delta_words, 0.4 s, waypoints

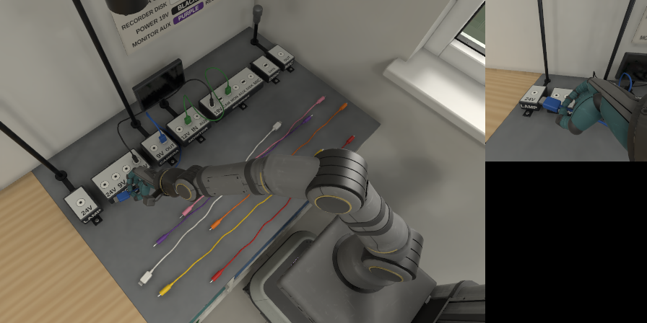R -252 753 276, -59 74 -33, -52 -3 85, 0, tips 15 30 91, 16 44 92, 6 37 55. Base. Camera 1655, 4 90 44, 100 -5 0

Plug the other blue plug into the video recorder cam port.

R right 39 up 41 away 56 tipaway 18 ccw 6 tipleft 2 open 1t502513492i503488491m500500498 B500500500
